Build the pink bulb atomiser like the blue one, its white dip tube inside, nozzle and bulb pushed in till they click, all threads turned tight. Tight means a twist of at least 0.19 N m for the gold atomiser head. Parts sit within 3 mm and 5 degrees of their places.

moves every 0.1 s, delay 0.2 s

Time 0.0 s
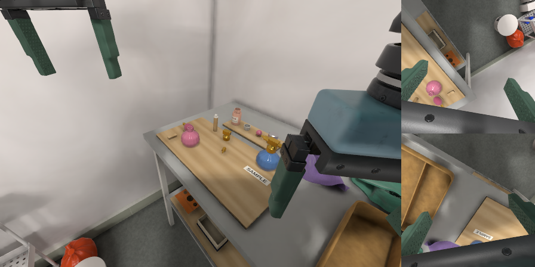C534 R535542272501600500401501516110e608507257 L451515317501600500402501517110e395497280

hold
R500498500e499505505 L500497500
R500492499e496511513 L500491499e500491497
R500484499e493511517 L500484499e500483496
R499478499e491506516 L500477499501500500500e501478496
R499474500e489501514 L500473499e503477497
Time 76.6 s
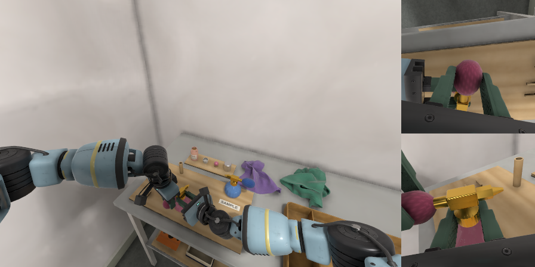C534 R477640349429525566568500574029e579594282 L471633337506600506429500570035e397563308

R501499501500501501513 L499501499500499500521
L499501500
R500499499
R500500498 L500499500
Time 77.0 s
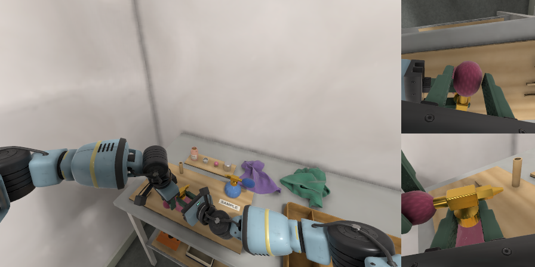C534 R477640349429525566568500573029e579594282 L471633336506600506429500571042e396563308

R505499495 L501491500
R512496489 L500479501
R521491481 L494466506
R527487475 L488457512
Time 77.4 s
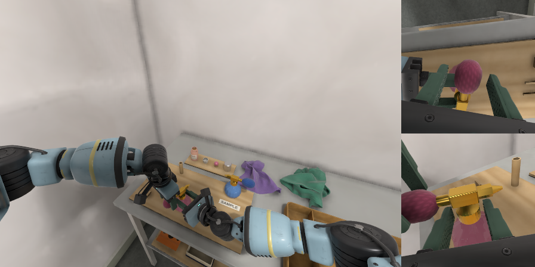C534 R479639348430524567569500573042e580594282 L471630337506600506429500570056e396563308

R527481475500501500500 L482456518
R524478478500502500500e529479498 L478461521
R517481485e521482499 L481472518
R510488490 L487482512
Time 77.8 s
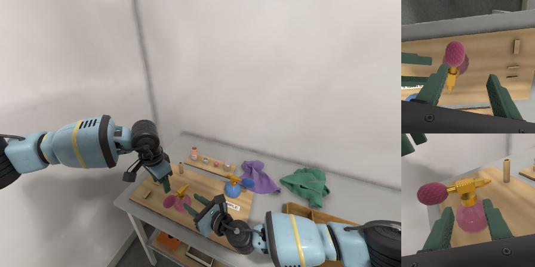C534 R490632338430524568570500572042e594589280 L464612343506600506429500570056e392555307

R505494495 L493492506
hold
hold
hold
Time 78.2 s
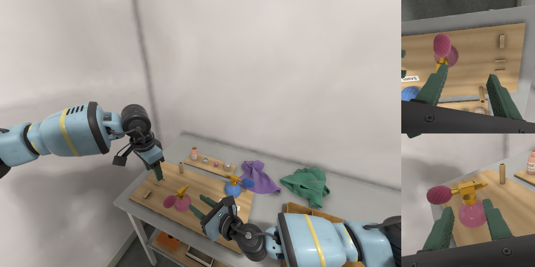C534 R494628334431524568570500571042e600583279 L460606347506600506429500570056e390551305

hold
hold
hold
hold
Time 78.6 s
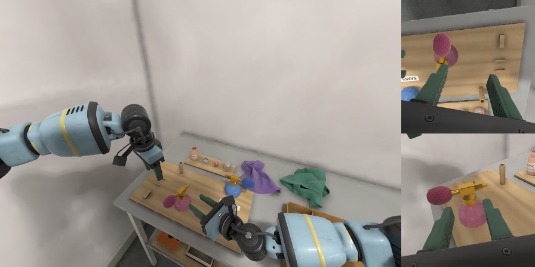C534 R494628334431524568570500571042e600583279 L460606347506600506429500570056e390551305

hold
hold
hold
hold
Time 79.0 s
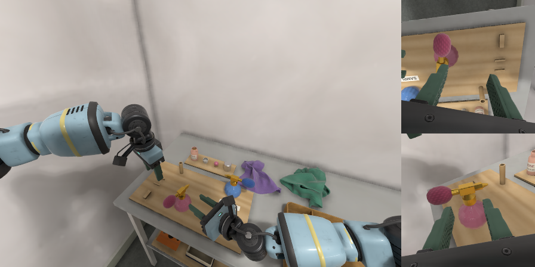C534 R494628334431524568570500571042e600583279 L460606347506600506429500570056e390551305

done
